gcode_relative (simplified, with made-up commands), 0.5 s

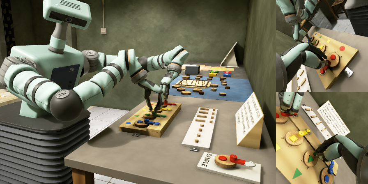R 597 -40 858, 0 0 -100, 99 16 0, 5, tips 13 31 104, 19 48 105, 5 50 106. L 598 129 859, 0 1 -100, 20 98 1, 5, tips 13 -31 104, 20 -48 105, 6 -49 106. Base. Camera 852 -848 1118, -36 91 -23, 93 37 1

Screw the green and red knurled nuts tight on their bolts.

T1 G91 G1 X0.6 Y-0.9 Z0.3 A0.0 B0.3 C59.5 S4.6
T2 G91 G1 X-0.5 Y-0.2 Z-0.5 A0.2 B-0.1 C59.4 S4.5
T2 M100 (middle) -0.5 1.1 -0.8
